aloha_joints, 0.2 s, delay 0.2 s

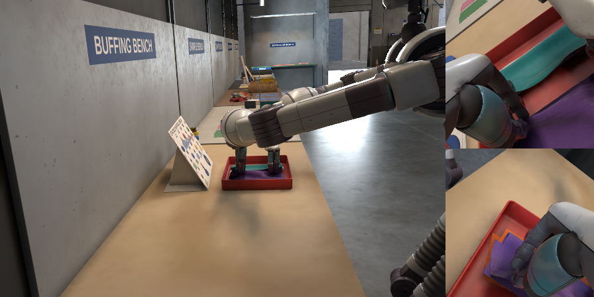R joints 86 64 -82 94 115 -68 -83, 610 -326 54, -1 -1 -100, -22 98 0, 0, tips 22 51 151, 30 69 154, 6 67 153. L joints 95 3 -91 63 88 -46 -22, 754 -288 54, 0 0 -100, -21 98 0, 0, tips 21 -52 152, 30 -70 154, 6 -67 152. Torso joints 489. Base. Camera 272 1367 586, 31 -92 -24, -95 -31 -5
[1.650, 0.045, -1.580, 1.105, 1.532, -0.803, -0.379, 0.00, 0.021, -0.052, 0.152, 0.030, -0.070, 0.154, 0.006, -0.067, 0.152, 1.493, 1.113, -1.427, 1.649, 2.009, -1.184, -1.456, 0.00, 0.022, 0.051, 0.151, 0.030, 0.069, 0.154, 0.006, 0.067, 0.153, 0.489, 0.000, 0.000, 0.000]

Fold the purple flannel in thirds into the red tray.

[1.642, 0.036, -1.581, 1.091, 1.531, -0.799, -0.386, 0.00, 0.023, -0.064, 0.147, 0.029, -0.061, 0.151, 0.006, -0.066, 0.152, 1.501, 1.111, -1.448, 1.637, 2.016, -1.176, -1.469, 0.00, 0.024, 0.064, 0.147, 0.029, 0.059, 0.151, 0.006, 0.065, 0.152, 0.490, 0.000, 0.000, 0.000]
